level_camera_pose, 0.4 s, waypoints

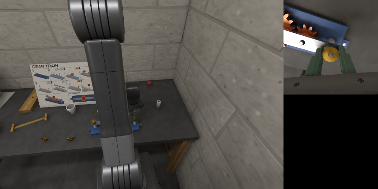R -44 627 463, 0 100 0, 87 0 49, 28. Base. Camera 705, 0 69 73, 100 0 0
R489657366500600500587500549028 B500500500

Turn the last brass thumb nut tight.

R489657366500600500591500460000 B500501500
